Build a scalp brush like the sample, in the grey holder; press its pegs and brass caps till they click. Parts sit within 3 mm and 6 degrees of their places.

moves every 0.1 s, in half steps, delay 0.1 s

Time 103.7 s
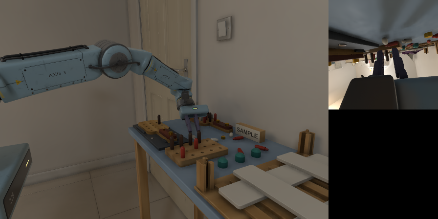C513 R523563426512571430599500516019e462497409

hold
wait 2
R500508500
R502516501
R502520501
R500520500
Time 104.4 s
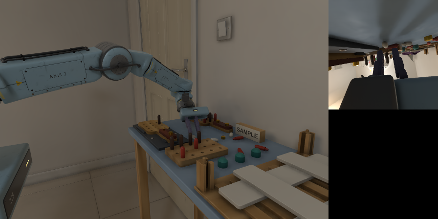C513 R523566426512571430599500516019e463499409

R500516500
R502510501
hold
hold
hold
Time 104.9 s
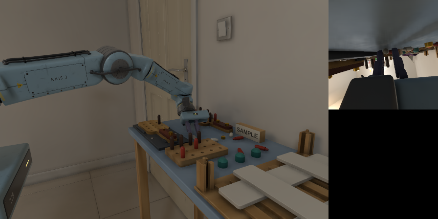C513 R523568426512571430599500516019e463501409

hold
R500500500500498500482
hold
R500500500500500500500
hold
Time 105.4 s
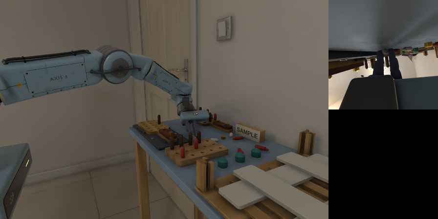C513 R523568426512571430599500517011e463501409

hold
hold
hold
R500488500e505494493
R500472500502500501500
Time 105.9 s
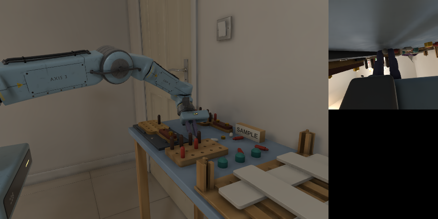C513 R523567427512571430599500517010e463501409

R494450504508502501500
R488436510518504503500
R482448513528504504500
R479472516534506506500
R475492521537506505500
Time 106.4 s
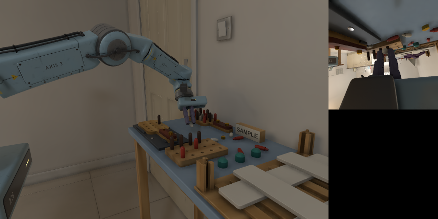C513 R519554430507585448599500513010e464485400

R475500521537506505500
R475502521537506505500
R477502521537506503500
R476502523537506503500e517478436
R477502521537508503500e518484434
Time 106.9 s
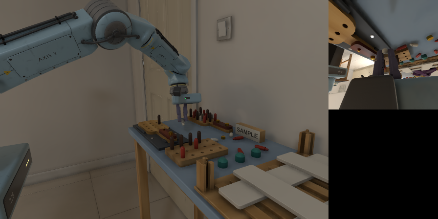C513 R512555436502598480600500508010e468476385

R477502521537508503500e516486435
R475502523538506501500e515490437
R477500521538506501500
R477500521538506501500
R477498521538506501500
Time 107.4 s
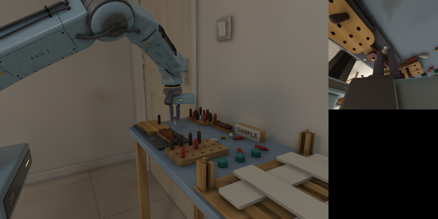C513 R505555442500599516600500501010e472473368

R477500521536506501500
R477500521537506499500
R477498521539506499500
R477498521537506499500
R480498520537506499500
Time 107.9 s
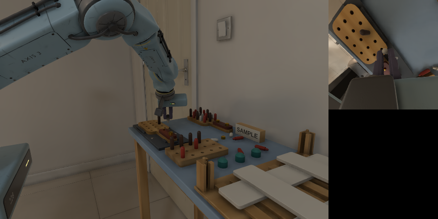C513 R499554448503588548600500495010e474474354

R479496522537504497500e508518460
R480498518536506496500
R481502516529504498500
R487506512522502499500
R495514507513502500500
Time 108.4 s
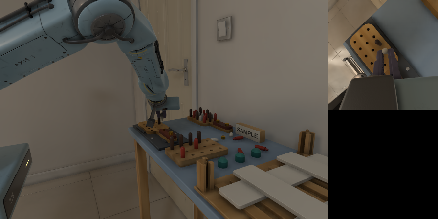C513 R494554452506572569600500491010e475477348

R497518501
hold
R500504500
hold
hold
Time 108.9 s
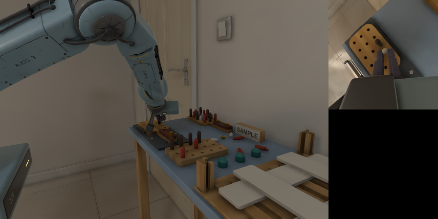C513 R494556453506571570600500491010e475477349

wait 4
R500502500
hold
hold
hold
R503506497
R504514495
R501516496
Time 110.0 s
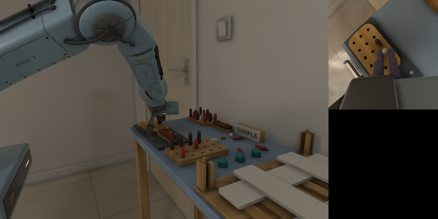C513 R494557452506571570600500491010e476478349

R500514500
R500514500
R498520499
R498524499495500502500
R498528499
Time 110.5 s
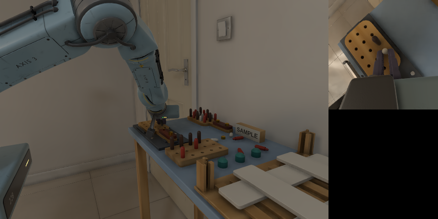C513 R494560452507570571600500491011e476478351

R500526500
R500518500
R500510500497502501500
R501504498500502500500
R501504498500500500500
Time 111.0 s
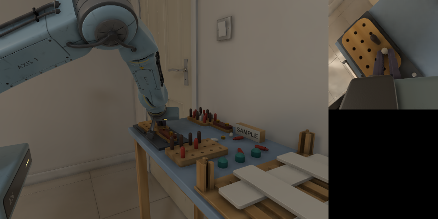C513 R494562452507571570600500490010e476478352

hold
R500504500500500500500
hold
hold
R500500500500500500500
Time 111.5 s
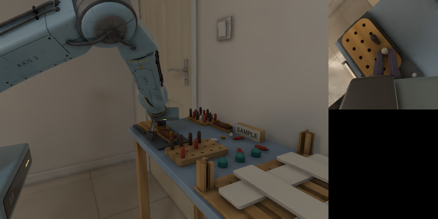C513 R494562452507570571600499491010e476478352

hold
hold
hold
R500502500500500500510
R500502500500500500505
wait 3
